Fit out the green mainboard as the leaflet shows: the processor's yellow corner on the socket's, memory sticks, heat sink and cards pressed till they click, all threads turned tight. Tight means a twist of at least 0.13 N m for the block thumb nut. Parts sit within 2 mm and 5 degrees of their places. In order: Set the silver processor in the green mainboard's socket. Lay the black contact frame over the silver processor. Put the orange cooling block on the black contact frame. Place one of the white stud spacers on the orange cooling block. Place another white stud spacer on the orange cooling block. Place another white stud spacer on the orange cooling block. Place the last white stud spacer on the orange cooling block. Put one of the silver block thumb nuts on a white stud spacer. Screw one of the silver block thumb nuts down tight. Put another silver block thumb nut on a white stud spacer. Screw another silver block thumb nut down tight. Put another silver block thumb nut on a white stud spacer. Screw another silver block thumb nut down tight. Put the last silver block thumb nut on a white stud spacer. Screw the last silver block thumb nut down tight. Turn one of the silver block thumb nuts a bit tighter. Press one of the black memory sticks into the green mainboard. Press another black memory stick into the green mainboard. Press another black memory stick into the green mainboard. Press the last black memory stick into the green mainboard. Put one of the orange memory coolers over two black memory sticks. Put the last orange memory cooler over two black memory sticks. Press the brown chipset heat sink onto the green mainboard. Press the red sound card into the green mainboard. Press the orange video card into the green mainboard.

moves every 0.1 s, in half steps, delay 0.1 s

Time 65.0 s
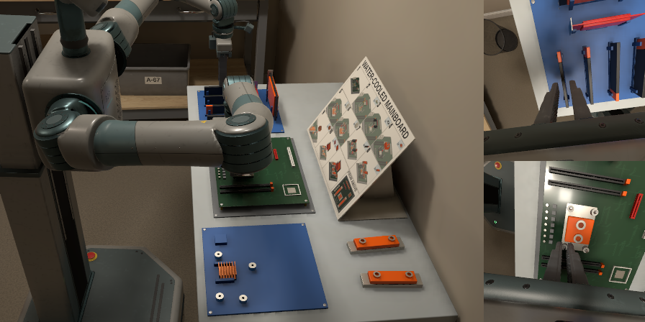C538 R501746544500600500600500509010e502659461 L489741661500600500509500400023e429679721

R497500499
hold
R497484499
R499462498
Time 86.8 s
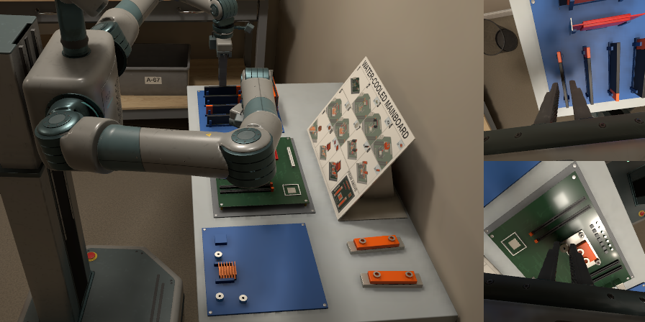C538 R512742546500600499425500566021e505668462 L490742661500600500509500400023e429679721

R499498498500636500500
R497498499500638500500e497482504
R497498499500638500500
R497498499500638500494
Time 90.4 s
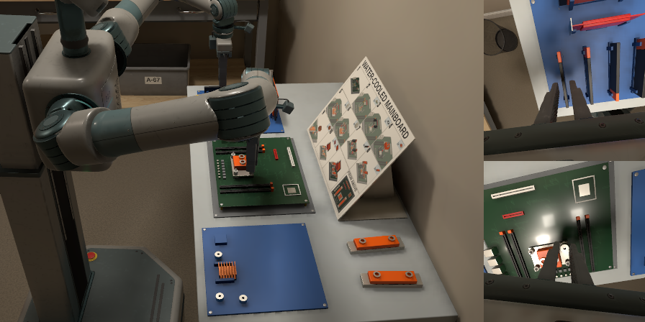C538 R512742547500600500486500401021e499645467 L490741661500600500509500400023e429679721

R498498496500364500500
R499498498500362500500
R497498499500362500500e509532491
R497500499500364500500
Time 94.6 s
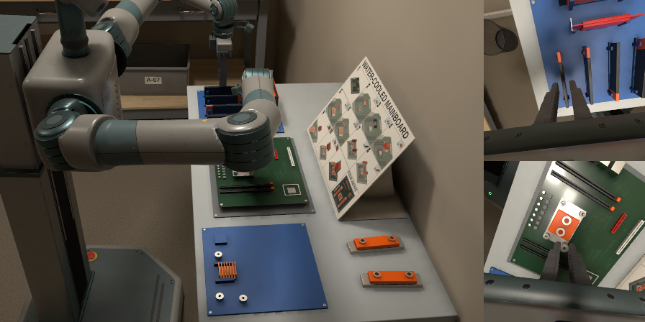C538 R512742546500600500594500533017e503659463 L490741661500600500509500400023e429679721

R497498499500636500500e495474507
R497498499500636500500
R498498501500638500500
R498498501500638500500
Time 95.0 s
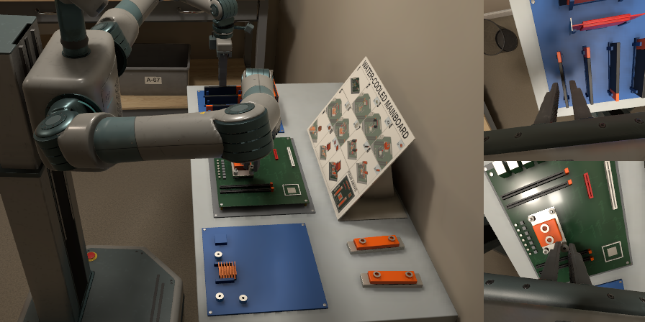C538 R512742546500600500588500453017e502655464 L490741661500600500509500400023e429679721

R498498501500636500500e493470513
R498498501500636500500
R499498498499636498500
R499498498499636498500
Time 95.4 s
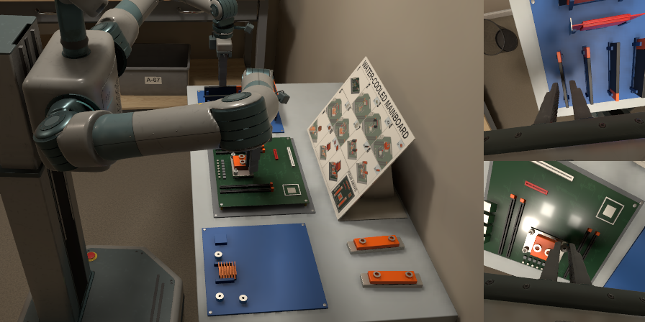C538 R512742546499600500525500403017e501650466 L489741661500600500509500400023e429679721

R499498498499636498500e492466515
R499498498500638500500
R499498498500638500500
R499498498500638500500e488462524
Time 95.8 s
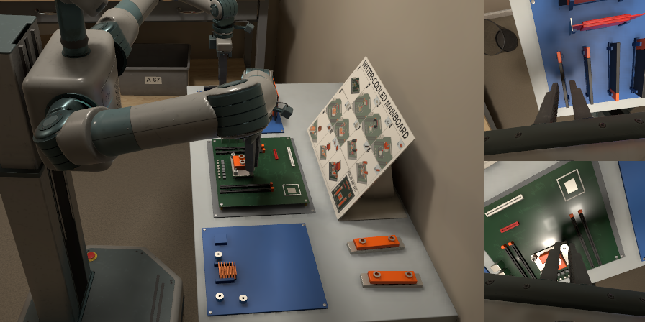C538 R512742546500600500445500416017e499644468 L490741661500600500509500400023e429679721

R499498498499628498500
R499498498499590498500
R499498498499546498500
hold
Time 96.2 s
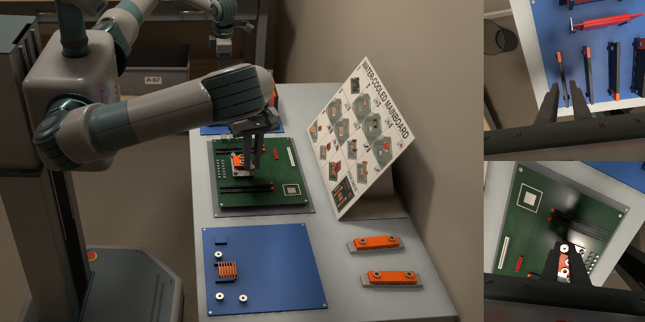C538 R512742546500600500405500470017e497637471 L489742661500600500509500400023e429679721

hold
R499498498500500500500
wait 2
R499498498500500500510
R499498498500500500504
R499494498
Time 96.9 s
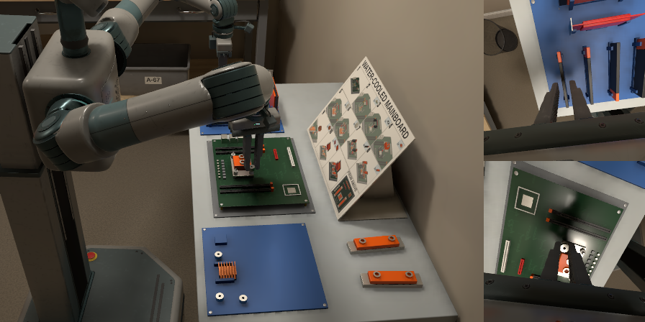C538 R512742546500600500404500472023e496637472 L490741661500600500509500400023e429679721

R496474496500498500500
R495452485500490500510
R488446450500464500500
R482456411500434500500
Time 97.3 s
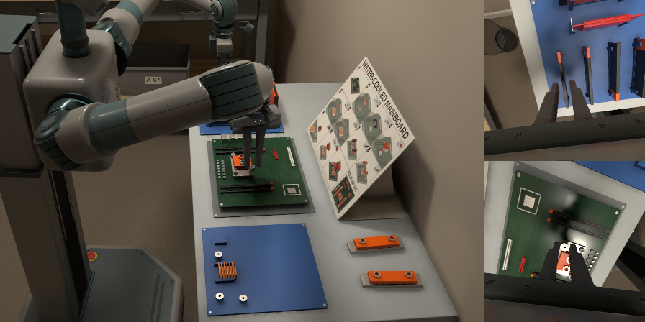C538 R512739546500600500404500471027e495635470 L490742661500600500509500400023e429679721

R475478376500410500500
R472496357500396500500
R470510352501388502500
R470514352498386501500e431556355
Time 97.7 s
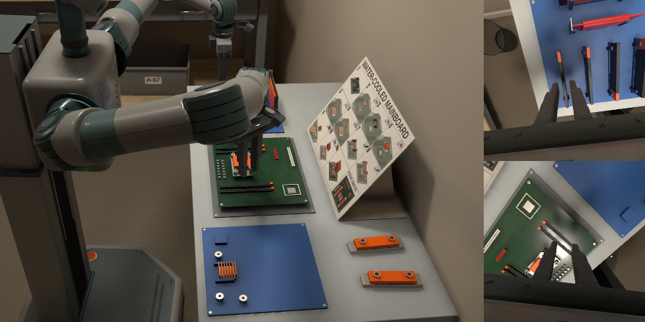C538 R509733528501600500428501430031e488638449 L490741661500600500509500400023e429679721

R470514352498388501500e421556365
R470514356498390501500
R471514358500392500500e407586374
R472514361500394500500e407610383
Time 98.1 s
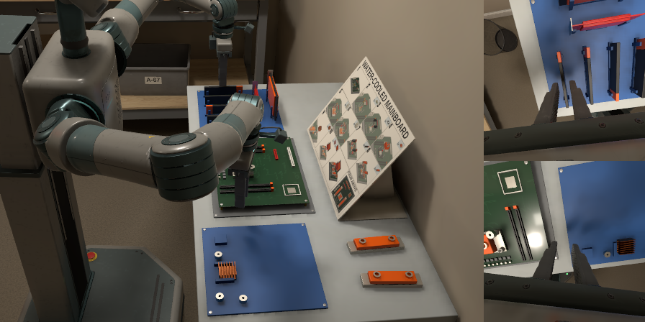C538 R504736502500600500488501401031e474648424 L490741661500600500509500400023e429679721

R473512363500396500500
R474512365498398501500
R473512368497400499500
R473512372497402499500
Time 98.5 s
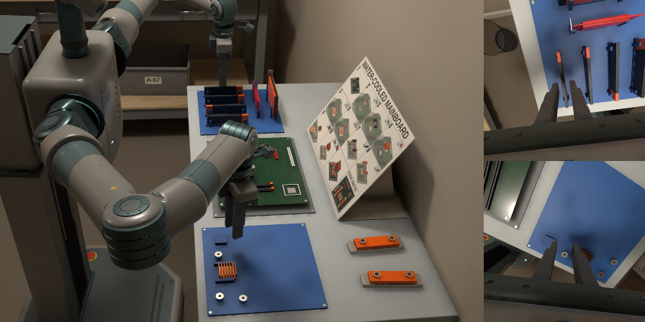C538 R499738478500600501549501413031e456665404 L490741661500600500509500400023e429679721

R474512374497404499500
R475512376498404501500
R478516381498408501500
R482528411498432501500
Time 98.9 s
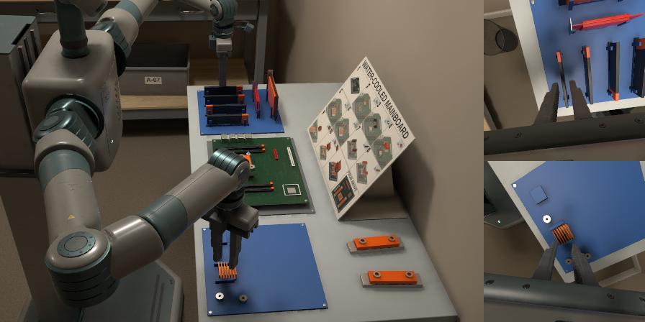C538 R495741455500600500589500455031e436675394 L489741661500600500509500400023e429679721

R487538448500458500500
R494532479
hold
hold
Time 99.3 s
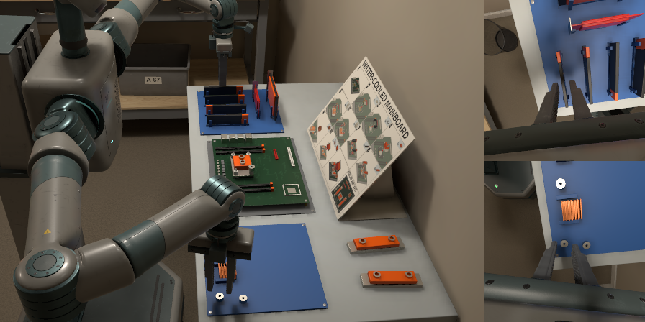C538 R493746443500600501599501486031e425680391 L489741661500600500509500400023e429679721

hold
hold
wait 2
R499498503
hold
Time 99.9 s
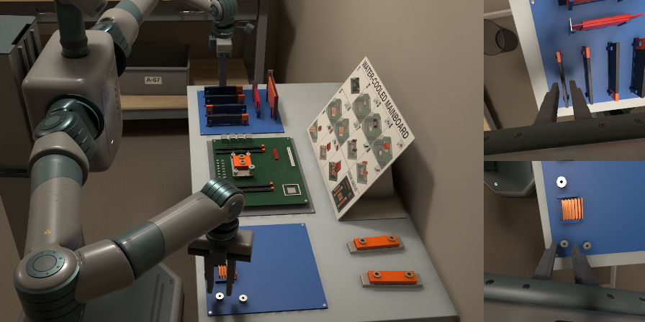C538 R493747443500600500599500486031e425680391 L490741661500600500509500400023e429679721

hold
hold
R498512501
R498524501
R496534502
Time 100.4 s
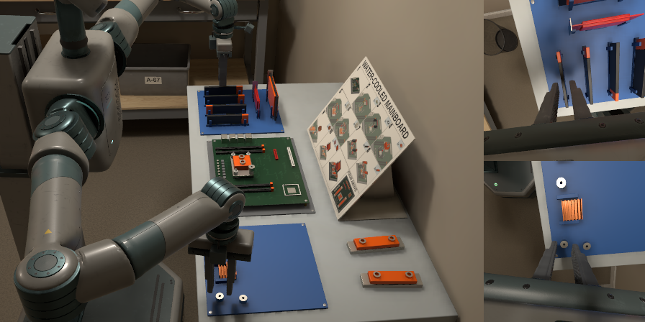C538 R493747444500600500599500486031e426680391 L490741661500600500509500400023e429679721

R497532499e504498503
R497522499
hold
R498502501
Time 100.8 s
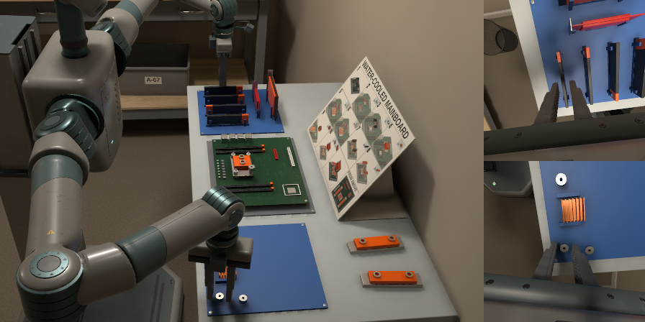C538 R493753444499600500599501486031e426681391 L490741661500600500509500400023e429679721

R498498501499500498481
hold
hold
hold
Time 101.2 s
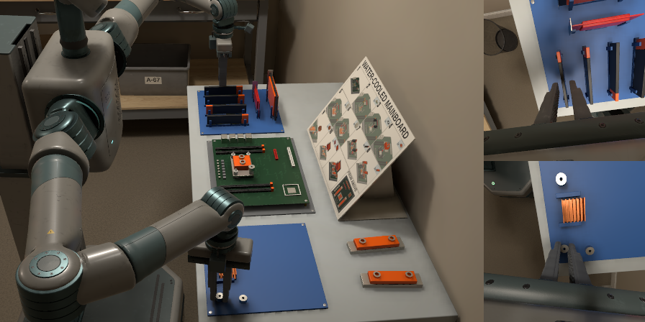C538 R492753444500600500599500486016e426681391 L490741661500600500509500400023e429679721

R500498500500500500494
hold
hold
hold
R497474504500496500500
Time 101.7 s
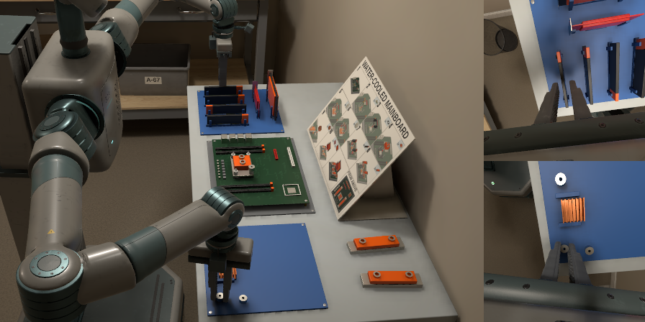C538 R493753444500600500599500486016e426681391 L490741661500600500509500400023e429679721

R498450514500488500500
R500440554500460500500
R502450597498428501500
R506464631498402501500
